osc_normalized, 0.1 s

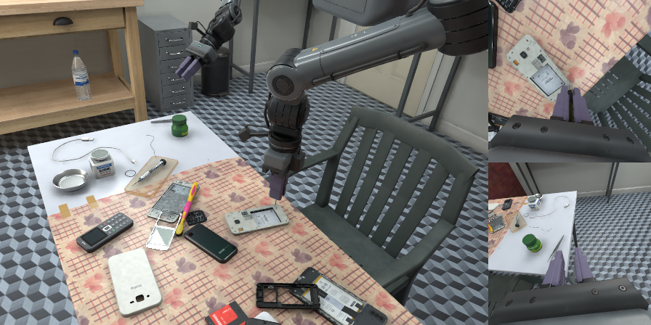R 454 -264 120, 77 28 -57, 35 -94 0, 22. L 409 315 49, 0 0 -100, -80 -60 0, 10. Base. Camera 782 882 579, -37 -74 -56, -91 41 5

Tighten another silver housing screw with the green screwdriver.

[0.000, 0.000, 0.000, 0.000, 0.000, 0.000, 0.53, 0.000, 0.000, 0.000, 0.000, -0.003, -0.357, 1.00, 0.000, 0.000, 0.000]
